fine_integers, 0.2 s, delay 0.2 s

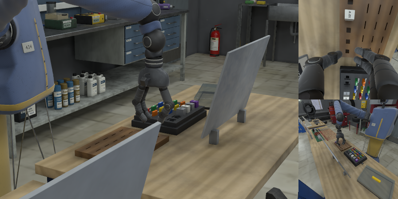R 737 -272 99, 0 1 -100, -97 26 0, 35, tips 0 -29 176, 15 28 178, -15 28 178. Base. Camera 1140 -1853 624, -25 93 -27, 97 26 1
73730,-27179,9930,-19113,24853,171,3455,0,-2904,17626,1517,2802,17829,-1517,2800,17818,0,0,0

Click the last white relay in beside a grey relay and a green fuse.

71300,-37016,8599,-19039,24971,90,3442,0,-2854,17621,1517,2789,17835,-1517,2812,17812,2,-2,-2
